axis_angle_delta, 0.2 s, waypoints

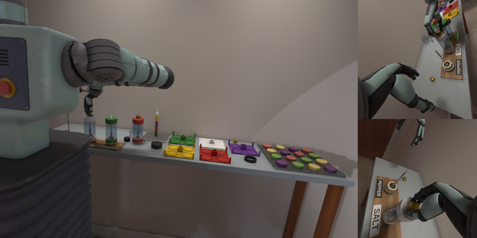R 376 -1 1005, -1 -1 -100, 71 70 -1, 15, tips 12 25 104, 20 52 105, 5 53 106. L 368 258 1047, 0 0 -100, -76 64 0, 68, tips 13 1 104, 20 -80 106, 5 -80 105. Base. Camera -522 -515 1244, 97 9 -24, 11 -99 8

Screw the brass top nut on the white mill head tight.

right position: 0.0 0.1 0.0; rotation: 0.00 -0.02 -1.00 26.0; gripper: 0.0; thumb: 0.1 1.3 -0.3; index: -0.1 -0.6 -0.2; middle: 0.0 -0.6 -0.2
left position: 0.0 0.0 0.0; gripper: 6.8; thumb: 0.0 0.0 0.0; index: 0.0 0.0 0.0; middle: 0.0 0.0 0.0
base: 0.0 0.0 0.0
